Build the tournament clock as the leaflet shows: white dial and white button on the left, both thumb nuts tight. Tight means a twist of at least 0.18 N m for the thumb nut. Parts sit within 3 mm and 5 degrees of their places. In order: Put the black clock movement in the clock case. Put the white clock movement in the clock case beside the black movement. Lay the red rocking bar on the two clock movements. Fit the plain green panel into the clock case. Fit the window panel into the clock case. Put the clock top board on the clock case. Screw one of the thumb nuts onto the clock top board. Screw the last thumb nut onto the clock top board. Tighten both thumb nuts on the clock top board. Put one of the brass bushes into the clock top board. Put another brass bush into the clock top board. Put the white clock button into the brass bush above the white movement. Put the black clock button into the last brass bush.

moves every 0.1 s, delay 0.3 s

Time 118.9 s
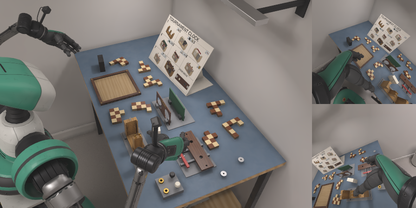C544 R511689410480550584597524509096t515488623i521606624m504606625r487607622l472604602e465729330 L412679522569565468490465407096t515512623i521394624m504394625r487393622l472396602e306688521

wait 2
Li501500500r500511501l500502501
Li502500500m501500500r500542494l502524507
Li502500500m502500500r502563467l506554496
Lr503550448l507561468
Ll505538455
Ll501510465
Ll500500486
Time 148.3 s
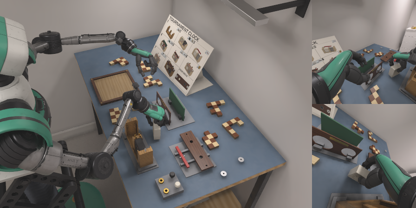C544 R502750481500600500600500510027t516525624i524567625m506567626r490541557l479541552e450715397 L492721535520578440403526501031t515476624i524431625m507430625r490459566l479461559e379685547

R484450494499495501500e519482497 Lt500494499i500502500m500502500r500500499l500500499
R476458492498493500500e524477489 Lt500499500i500501500m500501500r500501500l500501500
R464473486497489500500e522481479
R458486483496486500500e512492478
R458493482496485500500e503501482
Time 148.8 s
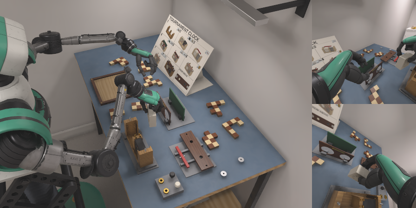C544 R496725478501600499599499517027t516525624i524567625m506567626r490542556l478542551e457709396 L492721536520578440403526501022t515471624i523435626m507434625r490459566l479461560e379685547

R468500487497489500500e499504486 Lr500499500
R484510493498494501500
R495513498499498501500
R499507500
hold
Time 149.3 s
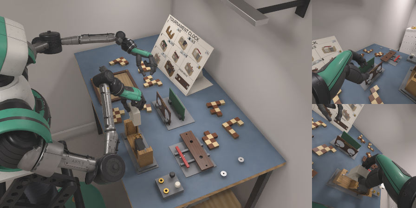C544 R477717470504600495593499538027t516525624i524567625m506567626r490542556l478542551e462706386 L492721535520578440403526501022t515472624i524435625m507434625r490460566l478462560e379685547

hold
hold
hold
hold
hold
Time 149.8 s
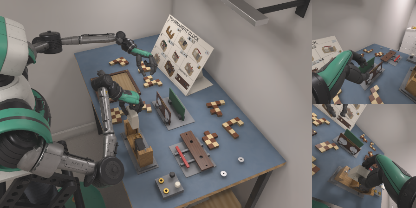C544 R475721470503600494592500540027t516525624i524567625m506567626r490542556l478542551e461707385 L492721536520578440403526501022t515472624i524435625m507434625r490460566l478462560e379685547

R500505500499500500500
R500510500498500499500
R500512500497500499500
R500512500
R500510500499500500500
R500508500499500500500
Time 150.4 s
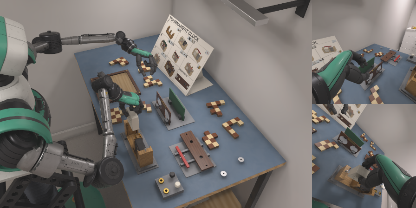C544 R475724470504600492592500540027t516525624i524567625m506567626r490542556l478542551e461708385 L492721536520578440403526501022t515472624i524435625m507434625r490460566l478462560e379685547

R499506501
R498504502
R499502501
R500501500501500500500
R500501499502500501500
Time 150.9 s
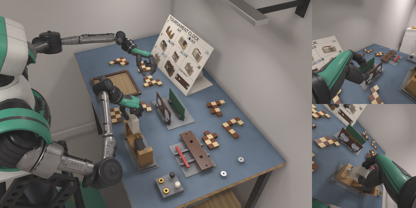C544 R475729470503599490592501540027t516525624i524567625m506567626r490542556l478542551e460709384 L492721536520578440403526501022t515472624i524435625m507434625r490460566l478462560e379685547

R500500498503500501500
R501501498
R501501498502500501500
R500502498502500501500
R500503498502500501500
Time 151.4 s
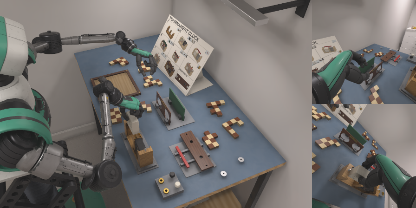C544 R475730470503600493592501540027t516525624i524567625m506567626r490542556l478542551e459710383 L492721536520578440403526501022t515472624i524435625m507434625r490460566l478462560e379685547

R501505498
R501506499501500500500
R500506499
R499505499
R499503500
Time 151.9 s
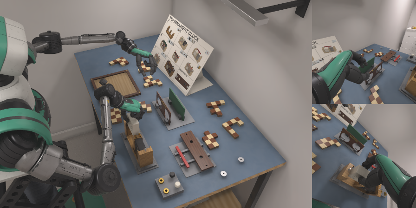C544 R476732469501600496592501540027t516525624i524567625m506567626r490542556l478542551e458711380 L492721536520578440403526501022t515472624i524435625m507434625r490460566l478462560e379685547

hold
hold
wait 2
R500510500
R500521500
R500527499
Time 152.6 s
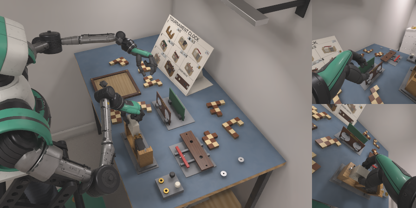C544 R476734469501600496592500540027t516525624i524567625m506567626r490542556l478542551e457712379 L492721536520578440403526501022t515472624i524435625m507434625r490460566l478462560e379685547

R500526499
R500522500e497503496
R500517500e499501497
R500512500500500500500
R499509499
